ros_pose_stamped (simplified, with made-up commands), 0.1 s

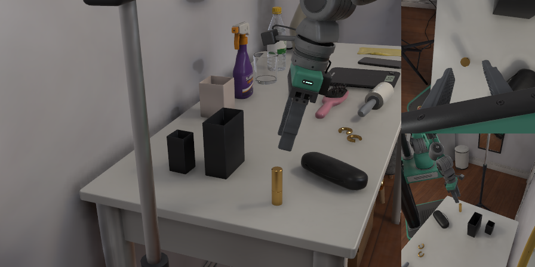R 208 -435 140, 23 -13 -96, -44 -90 1, 50. Camera 642 393 547, -28 -88 -39, -94 33 -5
pose: {position: {x: 0.2076, y: -0.4352, z: 0.1398}, orientation: {x: 0.966, y: -0.224, z: 0.127, w: 0.037}}
gripper: {position: 0.0501}

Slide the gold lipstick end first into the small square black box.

pose: {position: {x: 0.2197, y: -0.4346, z: 0.1075}, orientation: {x: 0.951, y: -0.266, z: 0.153, w: 0.046}}
